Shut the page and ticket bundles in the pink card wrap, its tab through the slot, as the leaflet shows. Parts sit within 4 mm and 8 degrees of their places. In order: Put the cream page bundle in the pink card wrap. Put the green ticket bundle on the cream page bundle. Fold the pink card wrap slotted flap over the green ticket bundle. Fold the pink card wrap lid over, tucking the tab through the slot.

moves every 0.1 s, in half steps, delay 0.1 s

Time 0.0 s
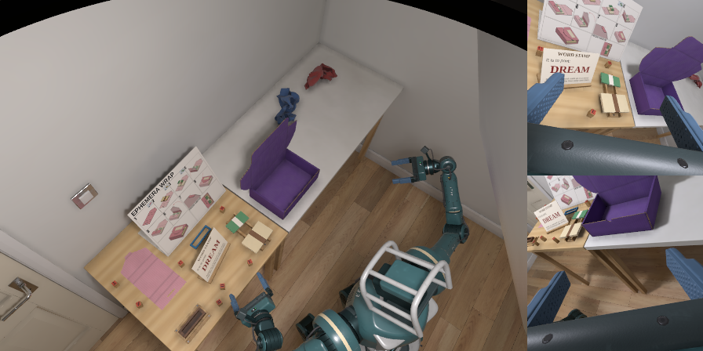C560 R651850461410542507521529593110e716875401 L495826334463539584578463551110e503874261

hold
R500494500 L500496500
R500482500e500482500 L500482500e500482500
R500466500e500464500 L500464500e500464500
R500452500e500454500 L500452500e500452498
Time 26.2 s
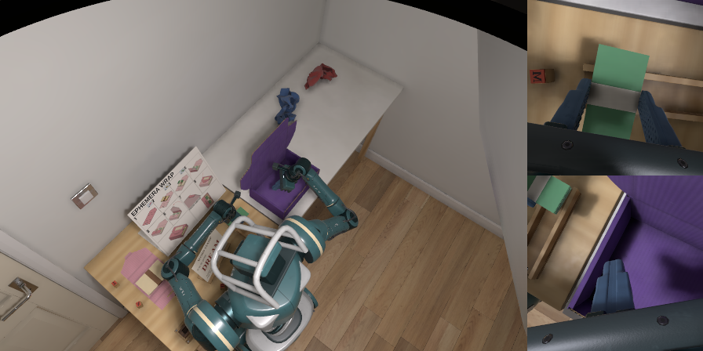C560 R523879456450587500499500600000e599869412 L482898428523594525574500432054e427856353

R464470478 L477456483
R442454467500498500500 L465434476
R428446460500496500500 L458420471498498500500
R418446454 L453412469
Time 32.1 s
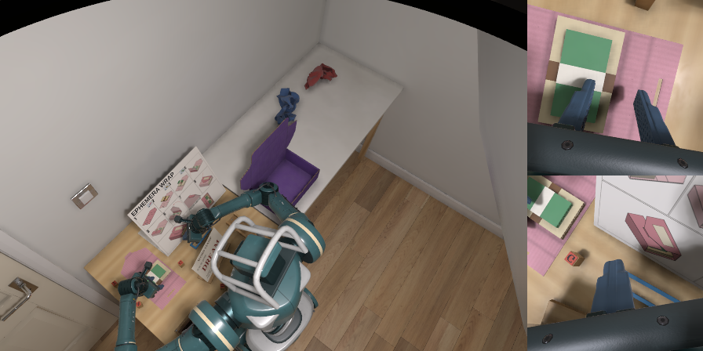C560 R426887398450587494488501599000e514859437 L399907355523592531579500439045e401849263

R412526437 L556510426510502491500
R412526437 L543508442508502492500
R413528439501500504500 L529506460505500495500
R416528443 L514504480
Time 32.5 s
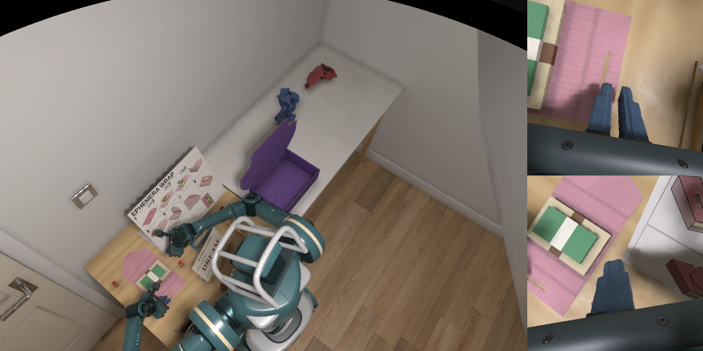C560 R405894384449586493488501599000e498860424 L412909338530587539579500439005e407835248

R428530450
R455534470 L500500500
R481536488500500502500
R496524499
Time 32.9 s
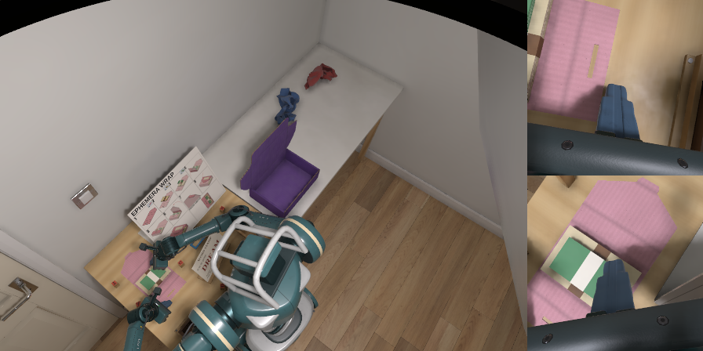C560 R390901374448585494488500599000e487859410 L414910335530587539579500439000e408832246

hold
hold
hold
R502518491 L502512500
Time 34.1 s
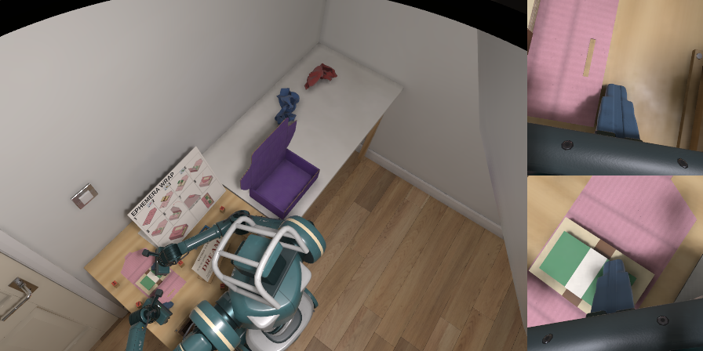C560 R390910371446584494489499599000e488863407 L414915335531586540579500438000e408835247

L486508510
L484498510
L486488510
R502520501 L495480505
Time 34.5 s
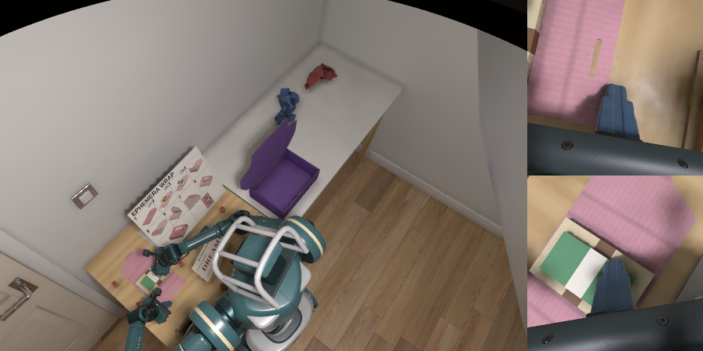C560 R390910371445584494489500599000e488863407 L413915336532586539578499438000e407837248

L494476508
L494478508
L492478508
L491478506
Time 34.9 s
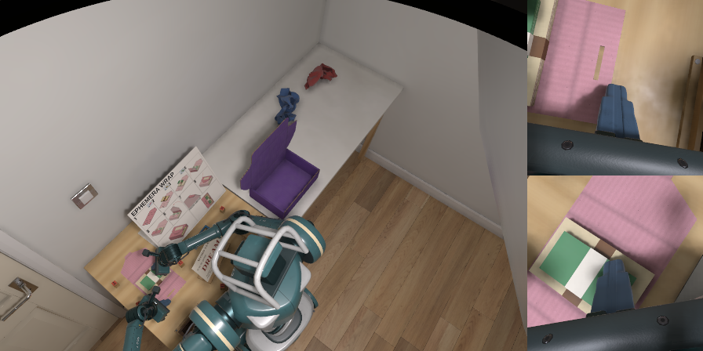C560 R390910371445584494489500599000e488863407 L412910337531586539579500438000e407835247

L487476507
L484480512
L481484515
L481494515
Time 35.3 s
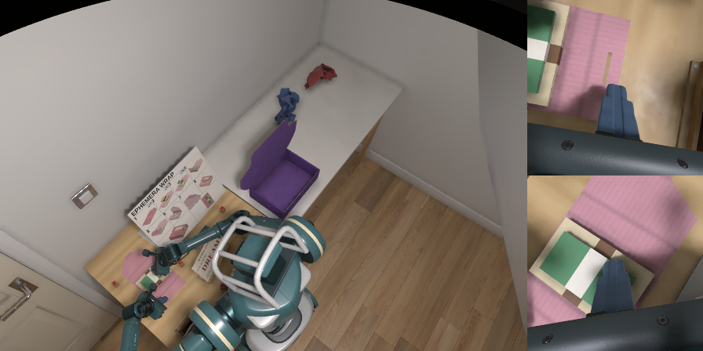C560 R390910371445584494489500599000e488863407 L410906339531586540579500438000e407834247

L483502513
L483512513
L484516510
L484514510
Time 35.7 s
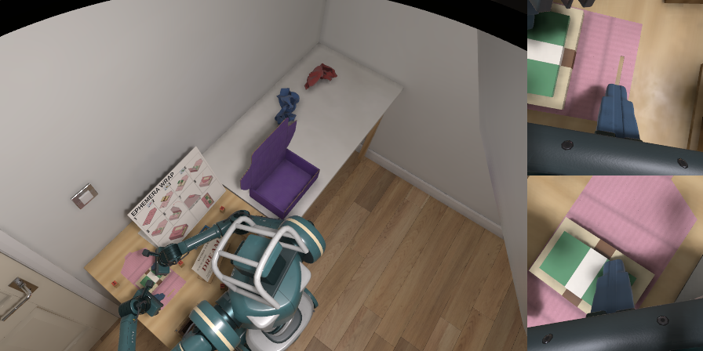C560 R390910371445584494489500599000e488863407 L406906342531586540579500438000e406838250

L484504512
L483492513
L481484513
L483484513
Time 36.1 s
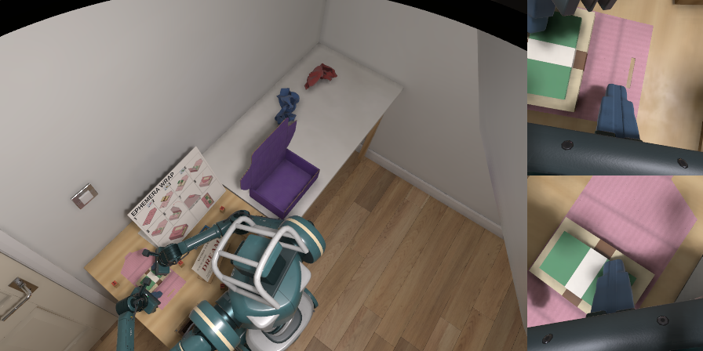C560 R390910371446584494489500599000e488863407 L403906344531586540579500438000e405841252

L483488513
L479494516
L476500518
L476504518
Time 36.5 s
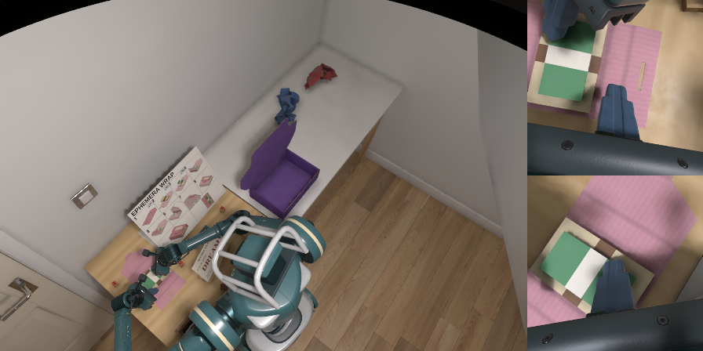C560 R390910371445584494489500599000e488863407 L399904347531586540579500438000e404842255

L476506518
L478510518
L477514516
L481516513
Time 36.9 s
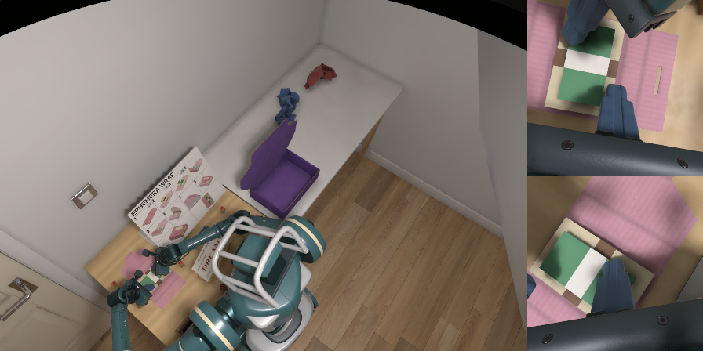C560 R390910371445584494489500599000e488863407 L395905351531586540579500438000e402847259

L484516512
hold
L497504503
L498502500
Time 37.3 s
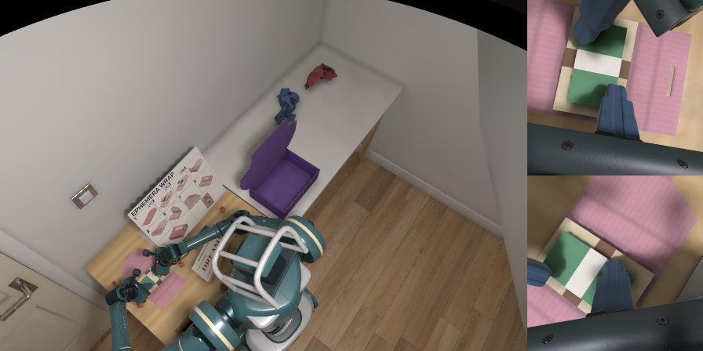C560 R390910371445584494489500599000e488863407 L392907353531586540579500438000e402849262

hold
hold
hold
L498502500
L496502501
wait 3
L514500488
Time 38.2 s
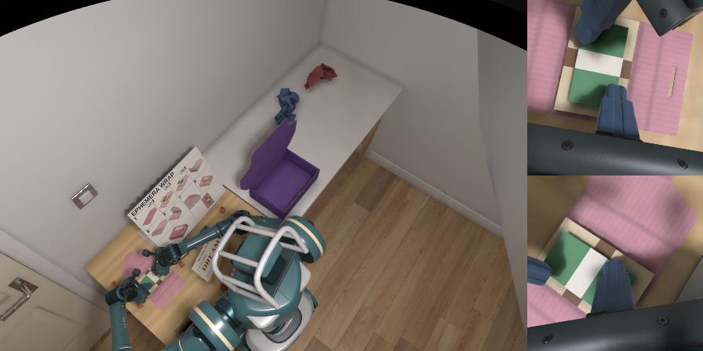C560 R390910371445584494489500599000e488863407 L391908353531586540579500438000e402850262

L529496476
L544496462498500499500
L556500453
L565508449
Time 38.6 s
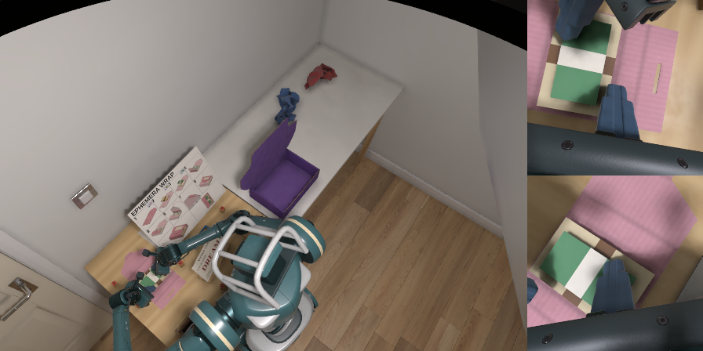C560 R390910371445584494489500599000e488863407 L397907348531587539579500438000e403846257

L565516449
L555522455
L543526465
L524530480
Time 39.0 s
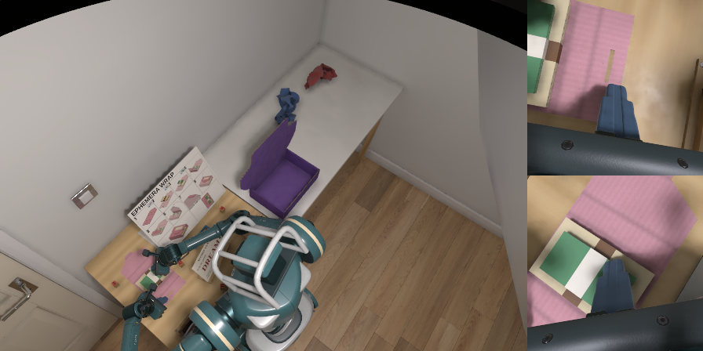C560 R390910371445584494489500599000e488863407 L411909338531587539579500438000e407836248

L509530494
L500524500500500500500
L496518501
L493510504
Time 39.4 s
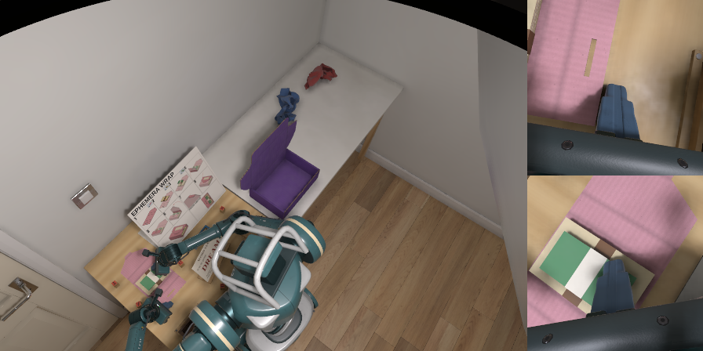C560 R390910371445584494489500599000e488863407 L414915335531587539579500438000e408836247

L489508507
L486508510
L484508510
hold
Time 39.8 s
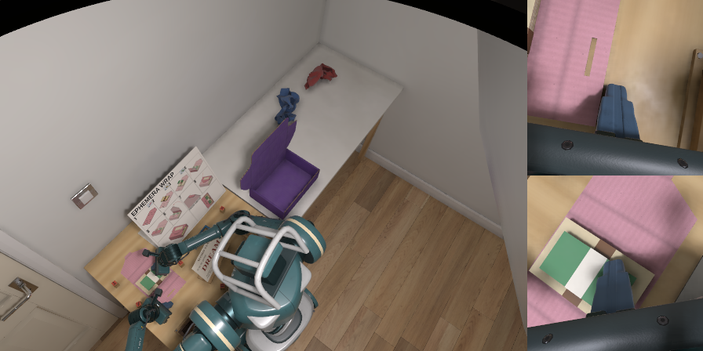C560 R390910371445583494489499599000e488863407 L414915335532587538578498438000e408837247

hold
L490506509
L490504509
L490502509
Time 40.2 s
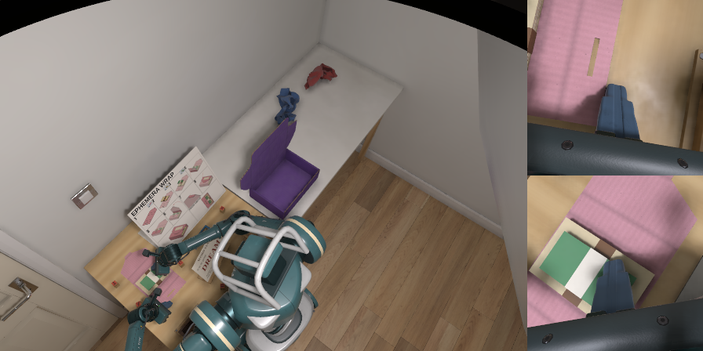C560 R390910371445583494489499599000e488863407 L413915336532587538578498438000e408837248

hold
hold
L492494508
L492484508
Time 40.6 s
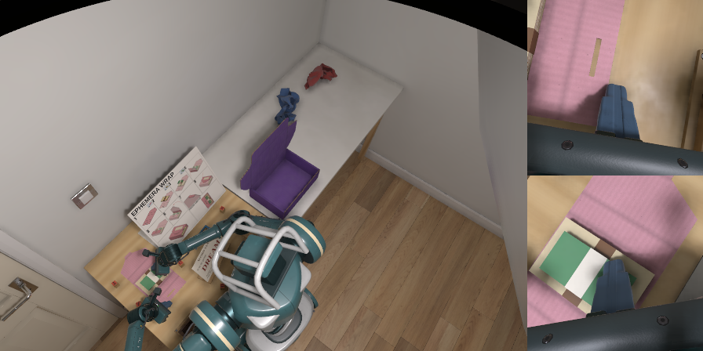C560 R390910371445584494489500599000e488863407 L413915336532587538578498438000e407837248

L490478509
L490478509
L490478509
L490478509
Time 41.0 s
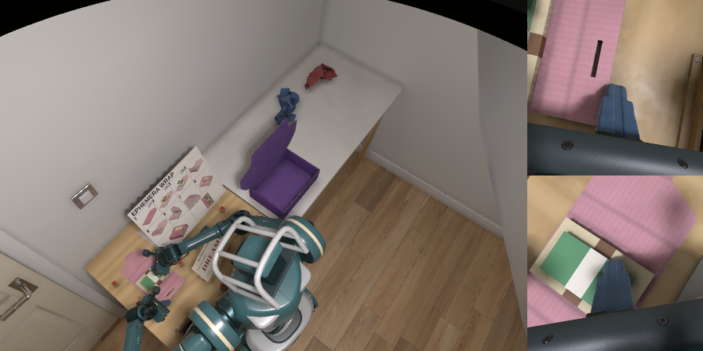C560 R390910371445584494489500599000e488863407 L412911336532587538579499438000e407836247

L488478509
L486478512
L481478515
L478482518
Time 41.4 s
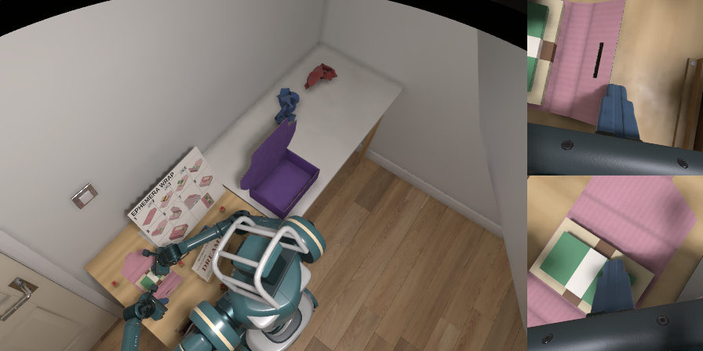C560 R390910371445584494489500599000e488863407 L411906338532587538579499438000e407834247

L476494518
L478504518
L480512517
L481518515
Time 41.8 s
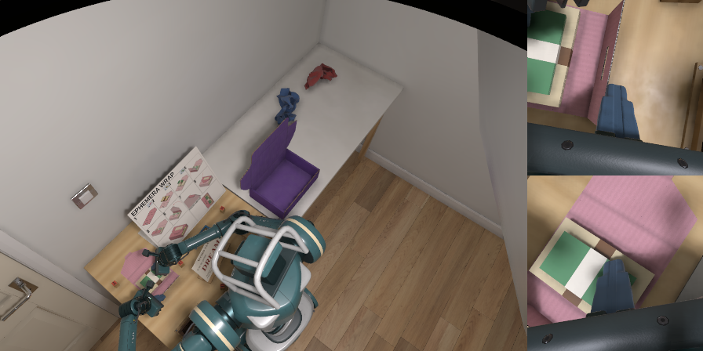C560 R390910371445584494489500599000e488863407 L407905341531587539579499438000e406837249

L483514513
L483504513e493506512
L483492513
L481486515
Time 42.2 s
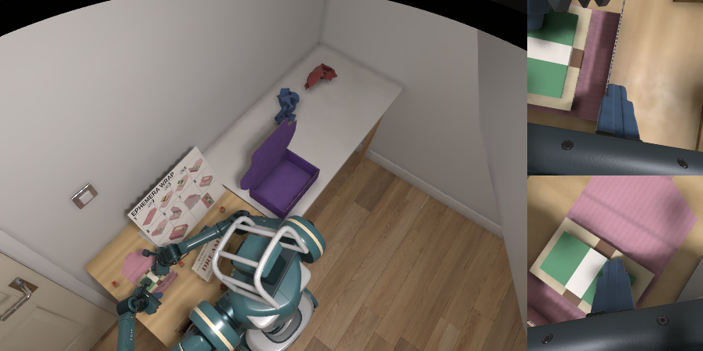C560 R390910371445584494489500599000e488863407 L404907343531587539579500438000e405840252

L481484515
L481488515
L479494516
L476498518
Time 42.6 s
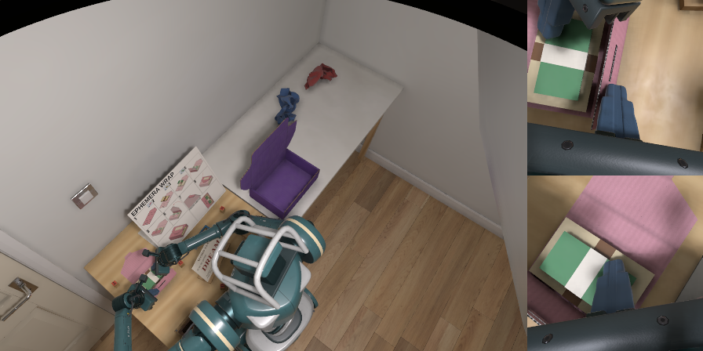C560 R390910371445584494489500599000e488863407 L400904346531587539579500438000e404841254

L474504519
L476508518
L478512518
L479514516
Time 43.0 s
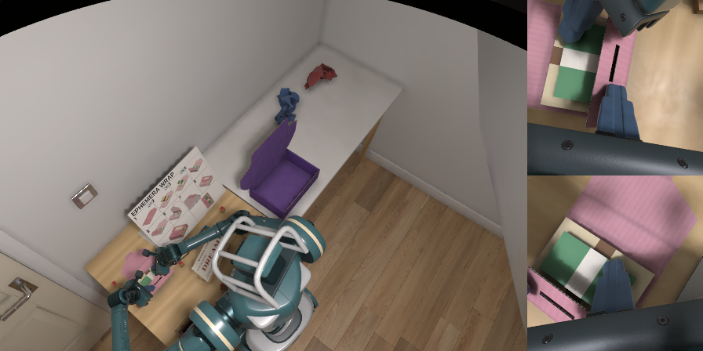C560 R390910371445584494489500599000e488863407 L395904350531587539579500438000e402845258

L481516515
L484518512
L489512507
L497506503
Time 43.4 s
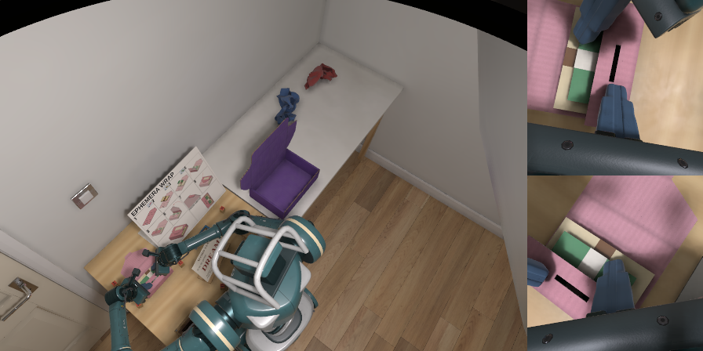C560 R390910371445584494489500599000e488863407 L391907353531587539579500438000e402848262

hold
hold
R502510501
R500496502
R502478501
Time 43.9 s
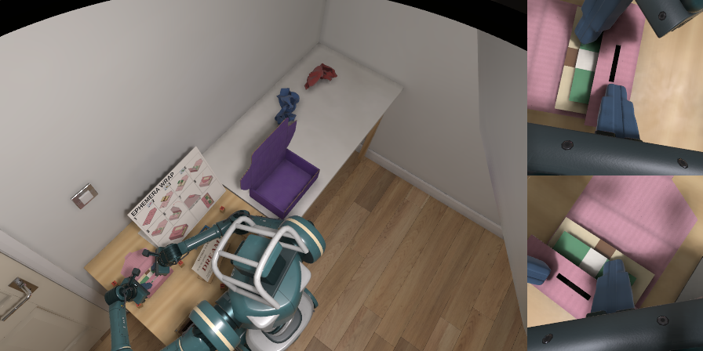C560 R390910371446584494489500599000e488863407 L391907353531587539579500438000e401849263

R504460499500498498500 L500502500
R507466496500490500500
R510482491498478500500
R516494488498470500500
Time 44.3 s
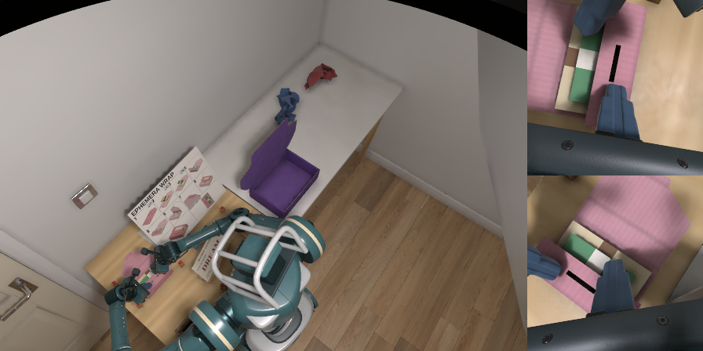C560 R391904371447585493487500599000e487860409 L391907353531587539579500438000e401849263

R517498487500466500500
R519502487500466500500
R521504486498466500500
R521502486498464500500
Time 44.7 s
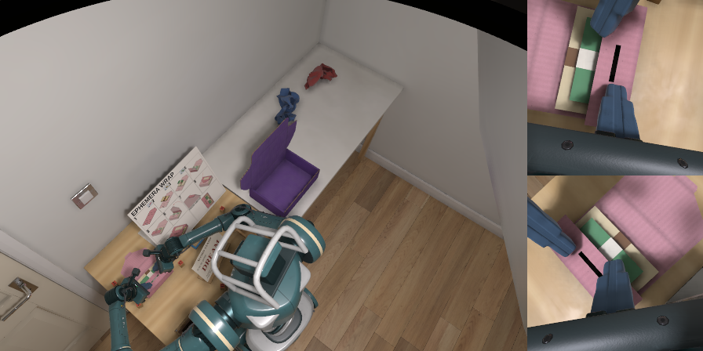C560 R395903368450584480463500593000e490860413 L391907353531587539579500438000e401849263

R521502486499464502500
R522502488500466500500
R522502488500466500500
R520502489500468500500
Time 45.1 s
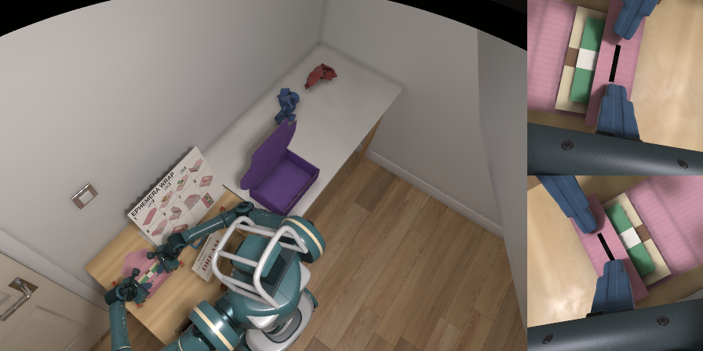C560 R400903365456583467440500580000e492861416 L391907353531587539579500438000e401849263

R518502489498470500500
R515502492498476500500
R511502495500484500500
R505508497
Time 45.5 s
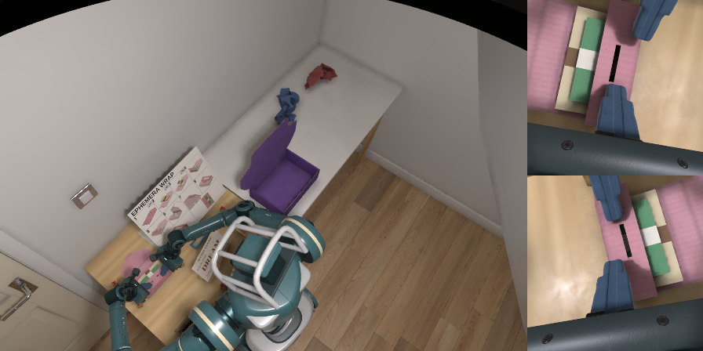C560 R404903363463583457424500565000e492860417 L391907353531587539579500438000e401849263

R501514498500498500500
R500516500
R500516500
R500514500
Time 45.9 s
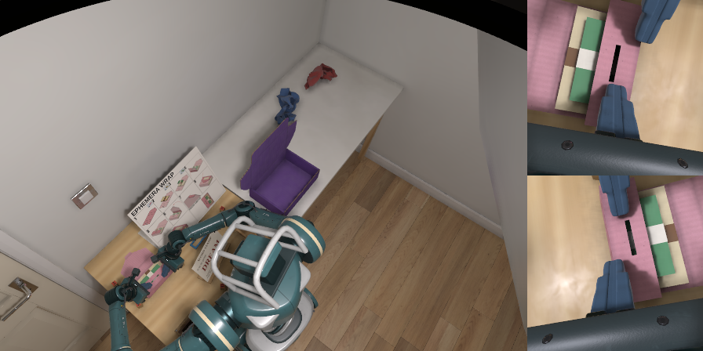C560 R404905363465583456422500562000e493861417 L391907353531587539579500438000e401849263

R502514500 L500498500
R502520500 L497482503500498498500
R502522500 L487466514500496500500
R504524499 L464472538500488500500
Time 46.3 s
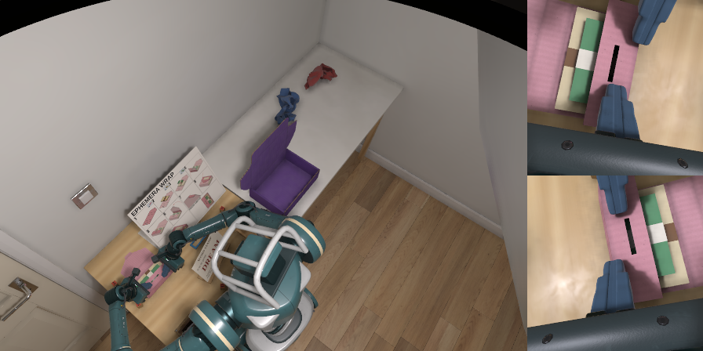C560 R404906363464582456422499562000e493862417 L391906353531587539579499439000e401848263

L443490562500478500500
R509522496 L431500577500472500500
R513522493 L425502581500470500500
R512522491 L423502581500470500500
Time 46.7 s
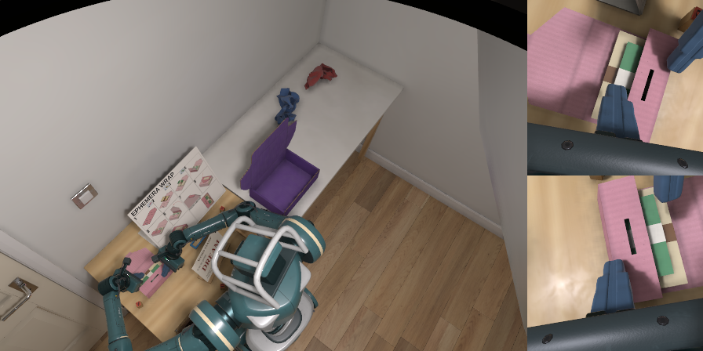C560 R404906363463582456422498562000e493862417 L381902365525587543587499450000e398852273

R513522493 L423506581500472500500
R509524494 L425518581500472502500
L428530576500472502500
L436546566500476502500
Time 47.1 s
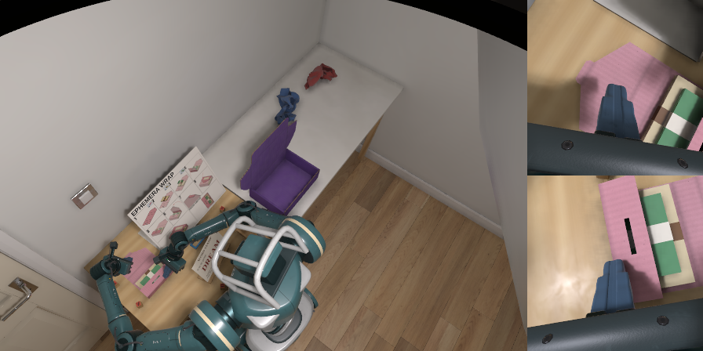C560 R406906362463582456422498562000e494862418 L365903382516587547595499469000e396855293

L449558552500480502500
L470556528
L488544509
L496528499500498500500
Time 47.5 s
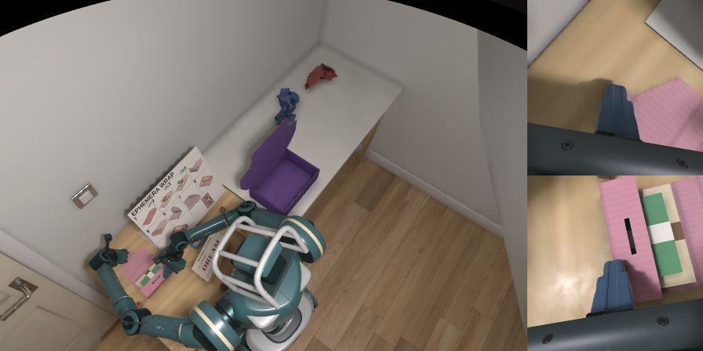C560 R406906362463582456422499562000e494862418 L355913393510587549598499482000e398856310

L498514499
hold
L498514499498500500500
hold
